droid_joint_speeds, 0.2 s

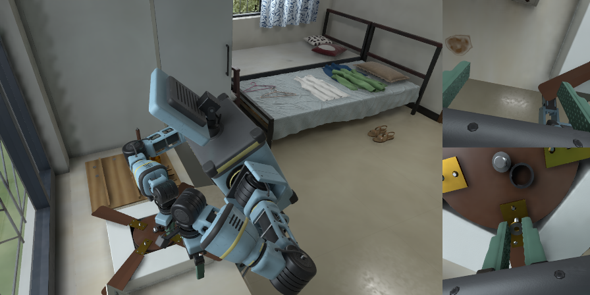R joints 110 -6 -86 100 83 -97 -30, 339 115 112, 0 -1 -100, -70 -71 1, 16. L joints 145 83 -83 124 -66 116 -133, 334 400 305, -1 0 -100, 0 -100 0, 110. Torso joints 394. Base. Camera 479 947 1089, -32 -75 -58, -92 39 0

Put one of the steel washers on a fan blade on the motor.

[-0.01, 0.02, -0.01, 0.01, -0.01, 0.01, -0.01, 0.94, 0.00, 0.00, 0.00, 0.00, 0.00, 0.00, 0.00, 0.00, 0.000, 0.000, 0.000, 0.00]
